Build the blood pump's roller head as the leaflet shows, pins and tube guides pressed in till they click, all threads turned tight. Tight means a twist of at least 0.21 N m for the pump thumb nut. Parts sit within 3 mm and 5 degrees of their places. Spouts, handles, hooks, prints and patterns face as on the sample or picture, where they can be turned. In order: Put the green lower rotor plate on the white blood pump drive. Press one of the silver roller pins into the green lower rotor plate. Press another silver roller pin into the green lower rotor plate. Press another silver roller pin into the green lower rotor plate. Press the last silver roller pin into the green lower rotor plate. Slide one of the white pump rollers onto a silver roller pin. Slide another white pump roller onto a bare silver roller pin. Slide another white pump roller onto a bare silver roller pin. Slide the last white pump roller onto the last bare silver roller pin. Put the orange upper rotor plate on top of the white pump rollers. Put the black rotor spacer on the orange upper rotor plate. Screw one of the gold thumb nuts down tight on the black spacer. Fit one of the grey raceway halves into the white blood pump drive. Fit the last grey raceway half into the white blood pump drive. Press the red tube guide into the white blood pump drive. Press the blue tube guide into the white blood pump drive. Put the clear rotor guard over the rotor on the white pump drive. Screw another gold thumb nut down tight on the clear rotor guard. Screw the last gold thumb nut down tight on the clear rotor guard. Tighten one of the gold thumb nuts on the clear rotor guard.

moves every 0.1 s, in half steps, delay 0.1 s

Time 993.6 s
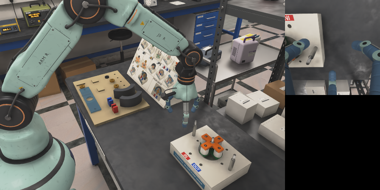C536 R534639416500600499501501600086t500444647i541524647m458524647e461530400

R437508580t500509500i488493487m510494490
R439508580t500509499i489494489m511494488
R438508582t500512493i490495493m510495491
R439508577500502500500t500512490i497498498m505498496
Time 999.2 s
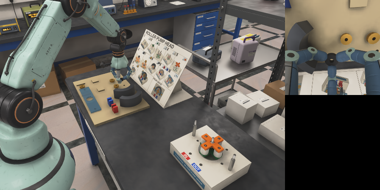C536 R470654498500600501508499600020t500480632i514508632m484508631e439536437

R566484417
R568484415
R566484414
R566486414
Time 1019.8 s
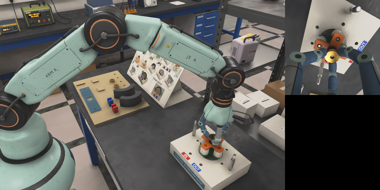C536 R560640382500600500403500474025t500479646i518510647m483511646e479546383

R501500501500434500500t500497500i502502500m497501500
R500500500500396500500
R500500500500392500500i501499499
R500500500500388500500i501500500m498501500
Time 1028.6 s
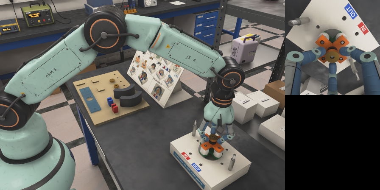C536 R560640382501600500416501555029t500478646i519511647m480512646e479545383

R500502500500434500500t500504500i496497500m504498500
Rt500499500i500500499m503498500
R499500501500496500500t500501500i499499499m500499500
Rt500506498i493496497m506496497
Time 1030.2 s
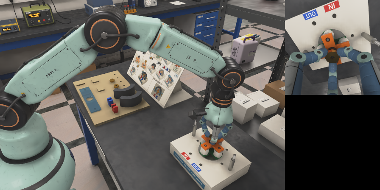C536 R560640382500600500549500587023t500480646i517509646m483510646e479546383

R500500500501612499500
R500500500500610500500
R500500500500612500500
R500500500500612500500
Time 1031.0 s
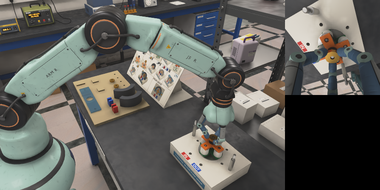C536 R560640382500600500581500441023t500480646i517509646m483510646e479546383

R500498500500610500500
R500500500500612500500
R500500500500610500500
R500498500500612500500i483494492m514489492
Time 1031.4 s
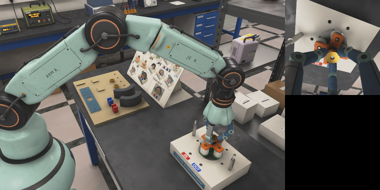C536 R560640382500600500511500401023t500480646i517509646m483510646e479546383

R500500500500612500500
R499500501500610500500
R499500501500608500500
R499500501500610500500t500509496i487495494m511492494
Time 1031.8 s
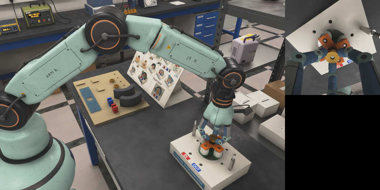C536 R560640382500600500434500425023t500480646i517509646m483510646e479546383

R499500501500612500500t500503499i496498499m504497499
R499500501500596500500t500499500i501500500m499500500
R499498501500518500500t500497500i502502500m497501500
R500498500500434500500t500497500i502502500m496502500
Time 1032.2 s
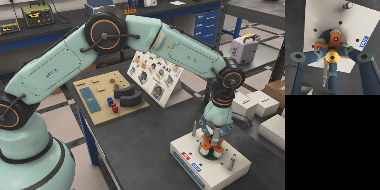C536 R560640382500600500405500470027t500478647i519510647m482511646e479546383

R500498500500396500500
R500498500500390500500
R500498500500390500500t500499500i502501500
R500500500500388500500
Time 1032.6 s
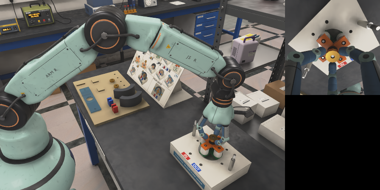C536 R560640382500600500455500411032t500476646i520511647m479512646e479546383

R500500500500388500500
R500500500500388500500m499500500
R500500500500390500500t500499500
R500500500500390500500
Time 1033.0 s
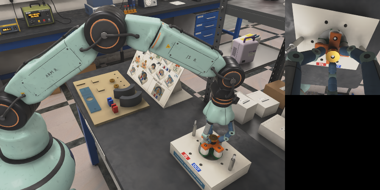C536 R560640382500600500537500407034t500475646i522512647m478512646e479545383

R500500500500392500500
R500500500500388500500
R500500500500390500500
R500500500500392500500
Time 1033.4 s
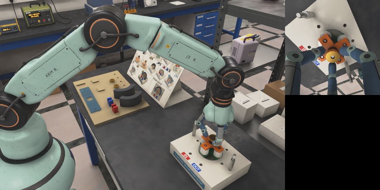C536 R560640382501600500594499465034t500475646i522512647m478512646e479545383

R500500500500390500500
R500500500499388501500
R500500500499392501500
R500500500500390500500
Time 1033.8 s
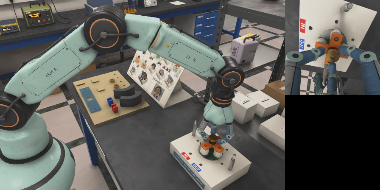C536 R560640382500600500589500545034t500474646i522512647m478512646e479545383

R500500500500388500500
R500500500500390500500
R500500500500390500500
R500500500500388500500
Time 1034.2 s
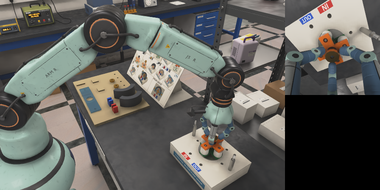C536 R560640382501600500525500597034t500474646i522512647m478512646e479545383

R500500500499390501500
R500500500500390500500
R500500500500390500500
R500502500500392500500t500505500i495498500m504498500
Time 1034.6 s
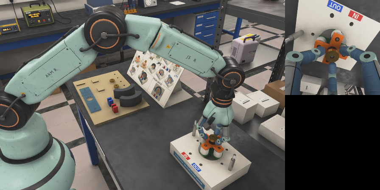C536 R560640382500600500446500584034t500474646i522512647m478512646e479545383

R500502500500388500500
R500502500500398500500t500505500i495497500m504498500
R500502500499436499500t500500499i495497500m504498500
R501500501500478500500t500500499i499499500m502499500
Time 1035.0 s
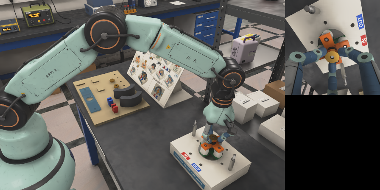C536 R560640382500600500404500530026t500478647i517511647m481510647e479546383

R500500500500496500500t500506498i494496496m506497497
Rt500511497i487492493m512494494
Rt500510497
hold
Rt500509496
Ri487492493m512494494
R499500499
Rm513494494
Rt500510496
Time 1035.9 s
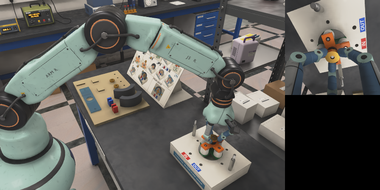C536 R560640382500600500404500528023t500480646i516510646m483509646e479545383

Rt500511495i485491492m515493493
Rt500513494i484490491m516493492
R499498499500526500500
R499498499500570500500
R499500499500600500500
R499500499500610500500
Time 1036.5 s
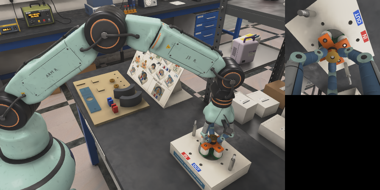C536 R560641382501600500425501566023t500480646i516510646m483509646e479545383

R499498499500614500500
R499498499500612500500
R497498500500614500500
R497498500500610500500
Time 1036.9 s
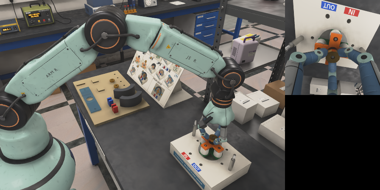C536 R560640382500600500500500600023t500481646i516510646m483510646e479545383

R497500500500610500500
R497498500501610499500
R497498500501610499500
R497498500501612501500
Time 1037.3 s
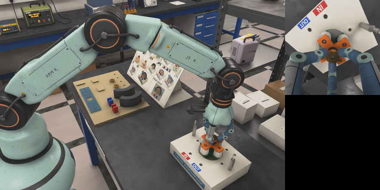C536 R560641382501600500573499568023t500481646i517511647m483510646e479545383

R499498501501614501500
R500498500500610500500
R500498500500608500500
R500498500500612500500
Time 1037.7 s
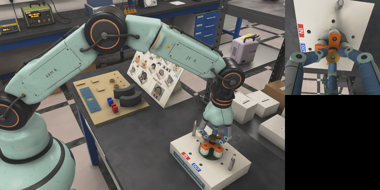C536 R560641382500600500600500491023t500481646i517511647m483510646e479546383

R500498500500612500500
R500498500500610500500i483491492
R500498500500612500500
R500498500499610499500
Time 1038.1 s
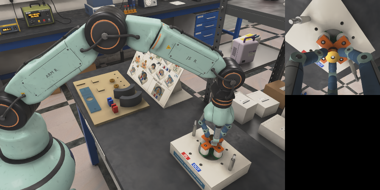C536 R560641382500600500560500420023t500481646i517511647m483510646e479546383

R500498500499612499500
R500498500501610499500
R500498500501610499500
R499498499500610500500
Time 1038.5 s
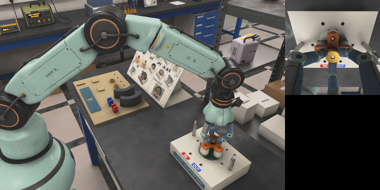C536 R560641382501600500479500402023t500481646i517511647m483510646e479545383

R499498499500610500500
R499498499500610500500
R499498499500608500500t500506497i491495496m508496496
R499498499500610500500t500501500i500500501m501500500
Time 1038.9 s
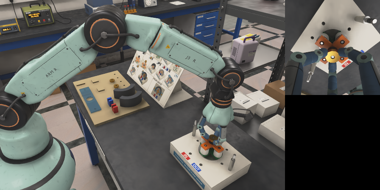C536 R560641382501600500414501450023t500480646i517510647m483510646e479545383

R499498499500560500500t500498500i502501500m498501500
R499498499500472500500t500497500i504503500m497502500
R499498499500410500500t500497499
R500496500499392501500m498502500
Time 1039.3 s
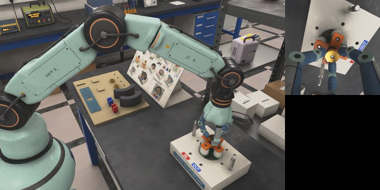C536 R560640382501600500416501445030t500477646i520512647m480511646e479545383

R500498500499388501500t500499500i502501500
R500500500500390500500
R500500500500392500500t500499501i501500499m499501500
R500500500500390500500
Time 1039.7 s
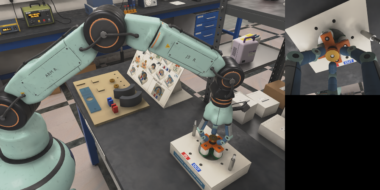C536 R560640382501600500485500401034t500476646i522513647m479512646e479545383

R500500500501390501500m499500500
R500500500500388500500
R500500500500390500500
R500500500500388500500
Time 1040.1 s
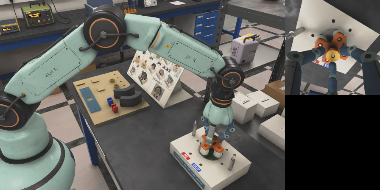C536 R559640382501600500564500423035t500475647i522513646m478513646e479545383

R500500500500390500500
R500500500500392500500
R500500500499390501500
R500500500499390501500
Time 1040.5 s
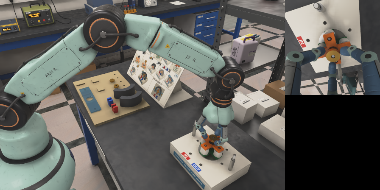C536 R559640382500600500600500496035t500475647i522513646m478512646e479545383

R501500501500390500500
R500500500500388500500
R500500500500390500500
R500500500500390500500
